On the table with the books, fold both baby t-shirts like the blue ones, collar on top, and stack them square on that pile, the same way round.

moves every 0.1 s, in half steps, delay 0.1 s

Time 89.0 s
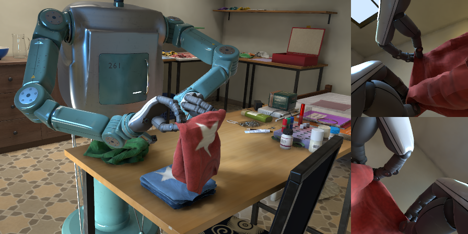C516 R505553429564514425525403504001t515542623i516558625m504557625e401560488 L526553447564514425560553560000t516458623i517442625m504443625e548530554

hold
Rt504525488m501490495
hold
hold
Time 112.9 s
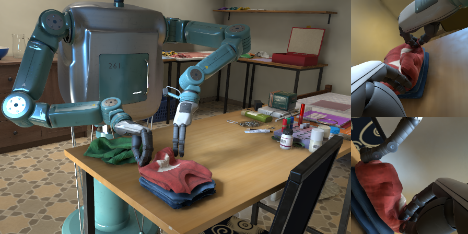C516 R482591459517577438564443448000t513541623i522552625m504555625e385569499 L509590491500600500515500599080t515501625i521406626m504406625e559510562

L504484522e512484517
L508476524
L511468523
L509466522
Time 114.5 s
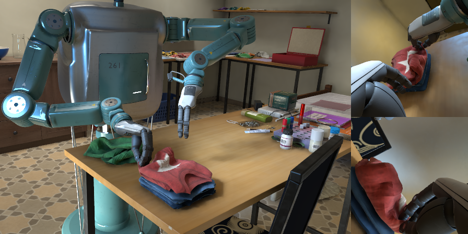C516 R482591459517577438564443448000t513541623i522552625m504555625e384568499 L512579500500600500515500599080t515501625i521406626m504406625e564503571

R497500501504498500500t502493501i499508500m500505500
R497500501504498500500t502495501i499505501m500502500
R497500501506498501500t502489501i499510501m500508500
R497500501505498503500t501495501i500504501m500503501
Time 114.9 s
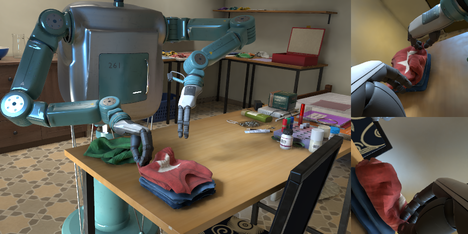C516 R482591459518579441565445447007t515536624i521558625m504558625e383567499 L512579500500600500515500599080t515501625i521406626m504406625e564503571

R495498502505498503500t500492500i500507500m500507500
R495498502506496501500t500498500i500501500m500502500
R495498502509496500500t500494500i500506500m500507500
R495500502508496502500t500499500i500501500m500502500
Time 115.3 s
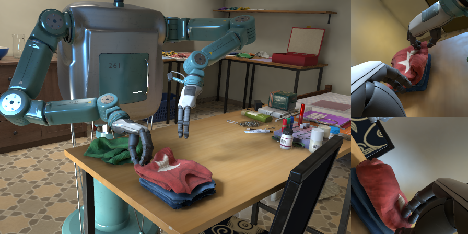C516 R481591460519582445566449446020t515529624i521564626m504564625e382566497 L512579500500600500515500599080t515501625i521406626m504406625e564503571

R495500502508496502500t500493500i500507500m500506500
R494498504510496503500t500498500i500501500m500501500
R490496506511498501500t500493500i500506500m500506500
R487494509513496502500t500498500i500501500m500501500
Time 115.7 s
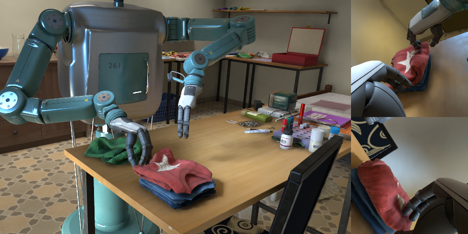C516 R479591461519585452569453444030t515524624i521569626m504569625e380564496 L512579500500600500515500599080t515501625i521406626m504406625e564503571

R483490512514496503500t500493500i500507500m500506500
R480486513516496504500t500499500i500502500m500501500
R480484513518496504500t500495500i500505500m500505500
R483482512518494504500t500497500
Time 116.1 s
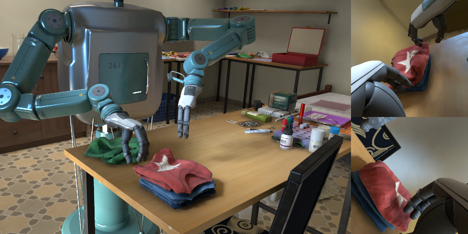C516 R476589463518590460570460442040t515520624i521574626m504574625e377562494 L512579500500600500515500599080t515501625i521406626m504406625e564503571

R485478508520494505500
R487474504521494508500
R488466501522494509500
R487464498523494512500
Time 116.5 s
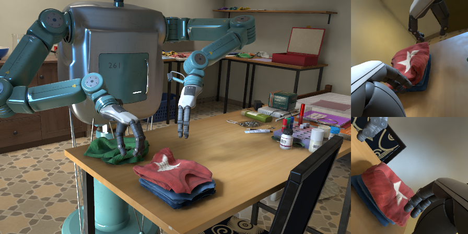C516 R472584466515596476575473440045t515517624i521577626m504577625e374555488 L512579500500600500515500599080t515501625i521406626m504406625e564503571

R489464499523492512500
R491466500520494510500
R492474498516496508500e503472477
R496482500511496505500
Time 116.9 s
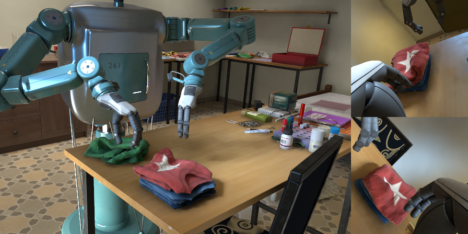C516 R470576466509599491579487440045t515517624i521577626m504577625e375549482 L512579500500600500515500599080t515501625i521406626m504406625e564503571

hold
R500498500
hold
hold
L498500495t500499500
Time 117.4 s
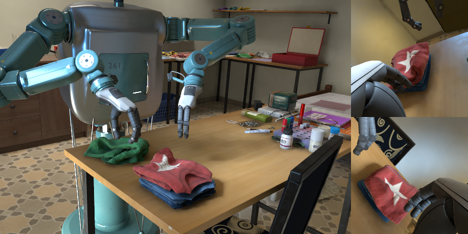C516 R470575466507600494580491441045t515517624i521577626m504577625e376548481 L512579500500600500515500599080t515501625i521406626m504406625e564503571

L496500489500498500500t500494501i500503501m500502500
L493498483t500499500i500501500m501500500
L491498478500496500500t500493501i500504501m500503500
L488498470500494500500t500501499i500498499
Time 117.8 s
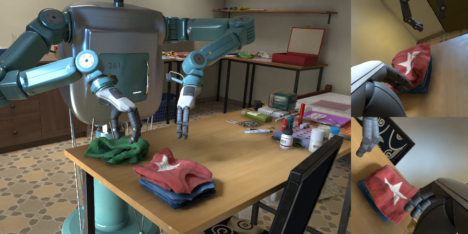C516 R470575466507600494580491441045t515517624i521577626m504577625e376548481 L510578496500600500513500599075t515498625i521408626m504407625e563503568

L484498465500494500500t500499499i500502499m500505500e479496467
L484498461500494500500t500499499i500506499m500505500
L483496458500492500500t500496500i500505500m500505500
L483498458500492500500t500495500i500505500m500505500
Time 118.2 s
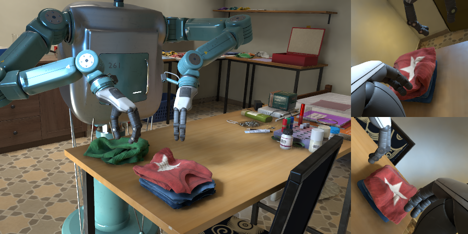C516 R470575466507600494580491441045t515517624i521577626m504577625e376548481 L507578488500600500508500600067t515495624i521413625m504413625e558503560

L483498458500492500500t500495500i500505500m500505500
L484498461500494500500t500496500m500505500
L487498464498494499500t500495500i500505500m500504500
L490498470498494499500t500498500i500502500m500501500
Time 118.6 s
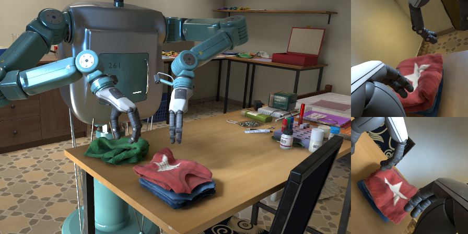C516 R470575466507600494580491441045t515517624i521577626m504577625e376548481 L504578480500600500503500600057t515490624i521418625m504418626e552504554

L492500476t500490499i500507499m500503499
L493506479500496500500t500499500i500501500m500501500
L496514482500496500500t500493500i500505500m500503500
L494524486500496500500t500503500i500498500m500499500e487512487
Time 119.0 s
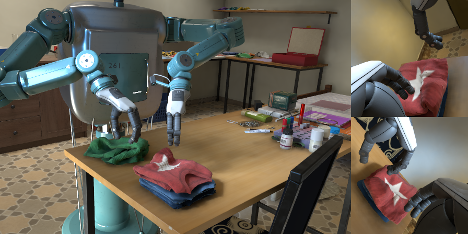C516 R470575466507600494580491441045t515517624i521577626m504577625e376548481 L502579475500600500500500600048t515485624i521422625m504420625e549505551

L496532487t500502500i500498500m500499500e485516486
L497534487500498500500
L498532490
L496528494497498501500
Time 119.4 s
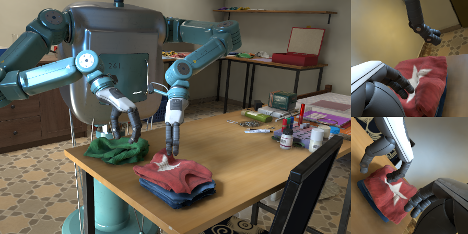C516 R470575466507600494580491441045t515517624i521577626m504577625e376548481 L501586473500600501498499600051t515486624i521420625m504420625e546509548

R500500500 L498520495
L499510497500498500500
hold
L500500500500500500500
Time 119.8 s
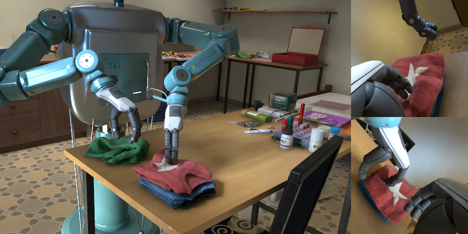C516 R470575466507600494580491441045t515517624i521577626m504577625e376548481 L501588472500600500497500600051t515486624i521420625m504420625e545512548

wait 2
Lt500498500i500501500m500501500
Lt500493500i500504500m500502500
L502500501t500498500i500501500m500501500
Lt500493500i500505500m500503500
Lt500499500i500502500
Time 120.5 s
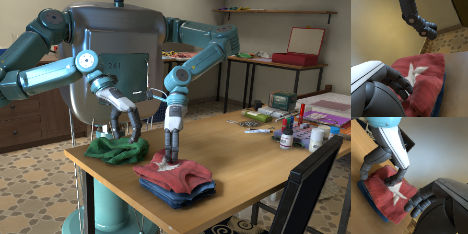C516 R470575466507600494580491441045t515517624i521577626m504577625e376548481 L501588472500600500497500600045t515482624i521422625m504421625e546512548

L499500502t500497500i500502500m500501500
Lt500492498i500506499m500503499
Lt500492499
Lt500503500i500499500m500502500
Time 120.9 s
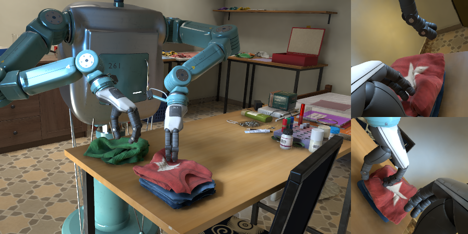C516 R470575466507600494580491441045t515517624i521577626m504577625e376548481 L501588473500600500497500600033t515475623i521429625m504425625e546512548

Lt500504501i500498501m500500501
L500502500t500498500i500502500m500501500
Lt501489498i500508499m500503499
Lt501486497i500509498m500504499
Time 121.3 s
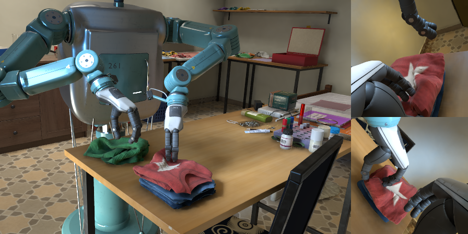C516 R470575466507600494580491441045t515517624i521577626m504577625e376548481 L501589473500600500497500600034t515476624i521429625m504425625e546512548

Lt501488498i500507499m500504500
L499500502t500492498i500506499m500504499
Lt500493498i500506499m500505499
L501500503t500493498i499506499m500505499
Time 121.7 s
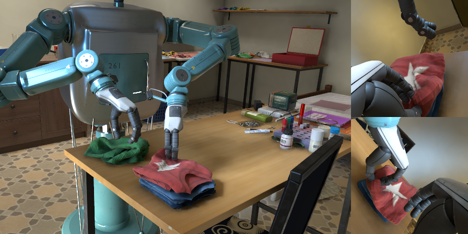C516 R470575466507600494580491441045t515517624i521577626m504577625e376548481 L501589473500600500497500600013t516462621i521438623m504431624e546512548

Lt500496500i500503500
Lt501493499i500505499m500504500
L500502500i500506499m500504500
L499502502t501489496i499509497m500505499
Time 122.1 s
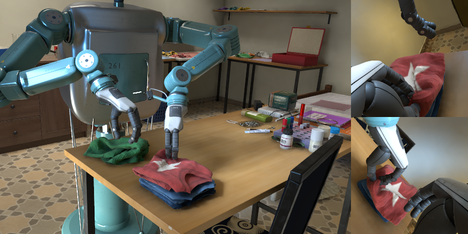C516 R470575466507600494580491441045t515517624i521577626m504577625e376548481 L501589473500600500497500600004t516458621i521440624m504436623e546512548

Lt501491496m500504499
Lt501493498i500508498m500503500
Lt501496499i500506498m500500501
Lt501490496i500511496m500502500
L501502503i499511497
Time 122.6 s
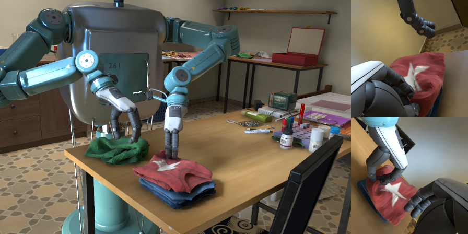C516 R470575466507600494580491441045t515517624i521577626m504577625e376548481 L501589473500600500497500600002t516457621i521441624m504440623e546512548

Lt502482492i499515494m500505498
Lt503481491i499517493m500505498
Lt503481491i499517493
Lt503480491i499518493m500504499
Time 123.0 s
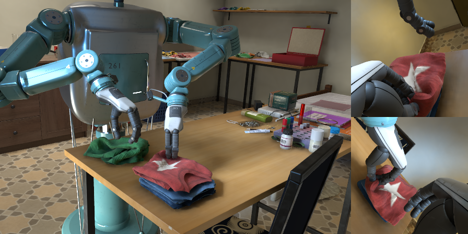C516 R470575466507600494580491441045t515517624i521577626m504577625e376548481 L501589474500600500497500600000t515456621i520441625m504444622e546512548

L499500502i499519492
Lt504480490m500504499
Lt504479490i500521492m500505499
hold
hold
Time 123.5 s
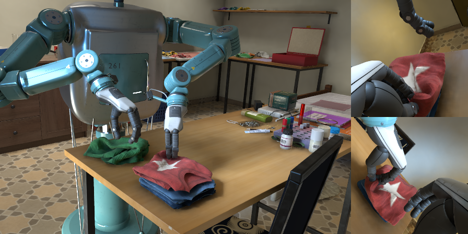C516 R470575466507600494580491441045t515517624i521577626m504577625e376548481 L501589474500600500497500600000t515455621i521441625m504445623e546512548

Lt504478489i498521491m501506498
Lt504477489
Lt504477489
Li503521491
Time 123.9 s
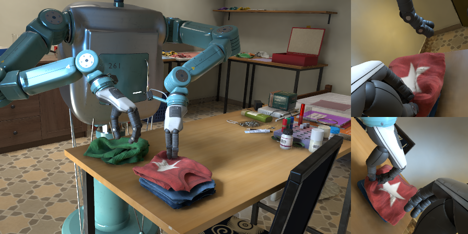C516 R470575466507600494580491441045t515517624i521577626m504577625e376548481 L501589474500600500497500600000t513456622i516442625m504445624e546512548

Li503522491
L500502500498500499500t505476488m500507497
L500502504494500499500t504476488
L500502509487502500500
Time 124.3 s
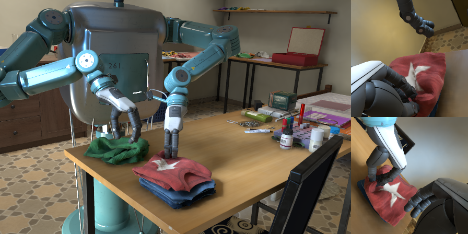C516 R470575466507600494580491441045t515517624i521577626m504577625e376548481 L501589474500600499497501600000t516455622i528446625m504445624e547513549

L498502513478502500500i491516493m501507497
L500504513471502499500t504478489
L499506515469502500500t505479489i494517492e524542532
L498506517469504500500i501520491
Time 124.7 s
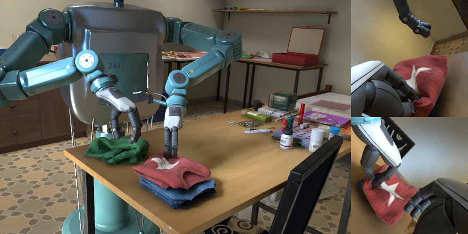C516 R470575466507600494580491441045t515517624i521577626m504577625e376548481 L501590476501598482499518598000t508452620i518445625m504445624e552520555

L497508514469504500500
L498508513469504500500m500509495
L499510511470504501500
L502510510472504502500
